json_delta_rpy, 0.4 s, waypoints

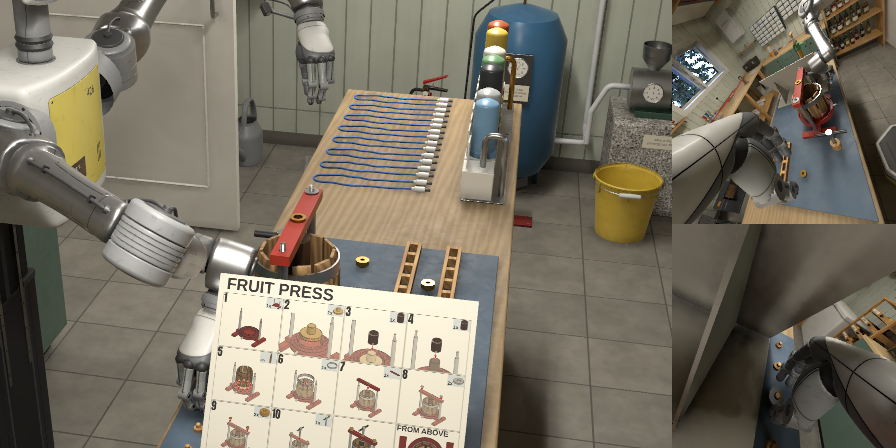R 438 -259 42, 0 0 -100, -31 -95 0, 34, tips 15 26 134, 25 76 136, 7 77 135, -11 44 71. L 476 399 369, 0 0 -100, -50 86 0, 36, tips 14 -25 134, 25 -77 135, 6 -77 135, -11 -43 71. Base. Camera 898 -1660 1110, -15 88 -45, 98 18 2

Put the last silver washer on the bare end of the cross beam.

{"right": {"position": {"x": 0.0, "y": -0.8, "z": -12.7}, "rotation": {"roll": 0.4, "pitch": 0.0, "yaw": 0.0}, "grip": 0.35, "thumb": {"thumb_x": 0.1, "thumb_y": -1.3, "thumb_z": 0.0}, "index": {"index_x": 0.0, "index_y": 0.8, "index_z": 0.0}, "middle": {"middle_x": 0.0, "middle_y": -0.1, "middle_z": 0.0}, "ring": {"ring_x": 0.0, "ring_y": -0.1, "ring_z": 0.9}}, "left": {"position": {"x": 0.1, "y": -0.1, "z": 0.0}, "grip": 0.35, "thumb": {"thumb_x": 0.0, "thumb_y": -0.1, "thumb_z": 0.0}, "middle": {"middle_x": 0.0, "middle_y": 0.2, "middle_z": -0.1}, "ring": {"ring_x": 0.0, "ring_y": -0.3, "ring_z": 0.4}}}
